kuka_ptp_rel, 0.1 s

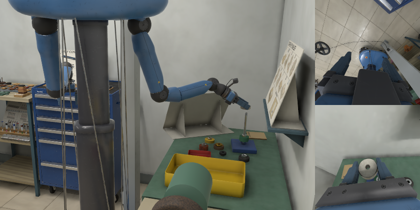R joints 74 12 89 -34 -49 -141, 154 -818 1066, -20 -84 -50, -97 23 0, 51. L joints -2 15 93 0 -108 2, 523 199 998, 0 0 -100, 0 -100 0, 94. Torso joints 838. Base. Camera -1531 -89 1568, 95 -13 -28, -13 -99 2

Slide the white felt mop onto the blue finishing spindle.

R: PTP_REL {A1 1.02, A2 -0.42, A3 0.61, A4 1.04, A5 0.35, A6 -1.28}
R: GRIP(47.8)
L: PTP_REL {A1 -0.01, A2 0.03, A3 -0.06, A4 -0.01, A5 0.02, A6 0.01}
